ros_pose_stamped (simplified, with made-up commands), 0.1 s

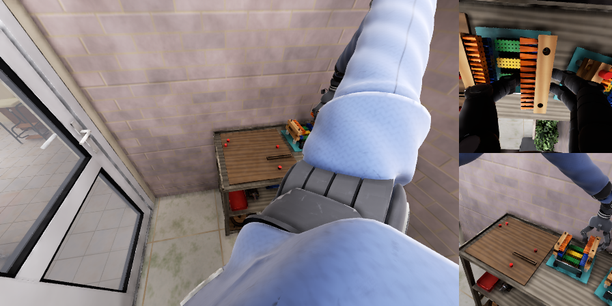R 294 -1149 178, 0 1 -100, -60 -80 -1, 51, tips 0 -37 176, 15 36 178, -15 36 178. Base. Head -46 44. Camera 110 -71 735, 49 -51 -71, -72 -69 0
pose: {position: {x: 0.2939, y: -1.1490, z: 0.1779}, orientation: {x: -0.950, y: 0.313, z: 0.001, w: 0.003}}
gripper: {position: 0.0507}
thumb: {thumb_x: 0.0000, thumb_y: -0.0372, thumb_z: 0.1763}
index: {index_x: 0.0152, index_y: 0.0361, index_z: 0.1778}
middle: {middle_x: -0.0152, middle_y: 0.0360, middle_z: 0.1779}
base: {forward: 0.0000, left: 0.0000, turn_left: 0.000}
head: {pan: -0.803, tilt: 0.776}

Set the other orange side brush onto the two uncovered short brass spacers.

pose: {position: {x: 0.2934, y: -1.1504, z: 0.1739}, orientation: {x: -0.950, y: 0.314, z: -0.003, w: 0.001}}
gripper: {position: 0.0362}
thumb: {thumb_x: 0.0000, thumb_y: -0.0227, thumb_z: 0.1725}
index: {index_x: 0.0152, index_y: 0.0254, index_z: 0.1752}
middle: {middle_x: -0.0152, middle_y: 0.0243, middle_z: 0.1752}
